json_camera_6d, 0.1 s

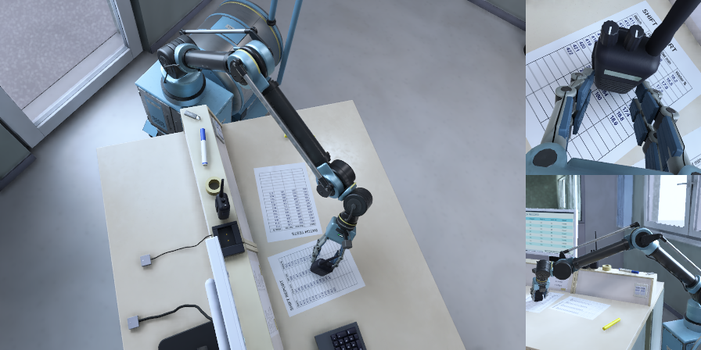R 213 291 1232, -34 82 46, -91 -41 5, 55. Camera 1983, 12 -40 -91
{"arm": {"position": [0.213, 0.291, 1.232], "rotation": [-0.232, 0.399, -0.887, -0.911, -0.410, 0.054], "gripper": 0.055}}

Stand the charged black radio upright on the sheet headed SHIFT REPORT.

{"arm": {"position": [0.213, 0.291, 1.233], "rotation": [-0.232, 0.399, -0.887, -0.910, -0.410, 0.054], "gripper": 0.074}}
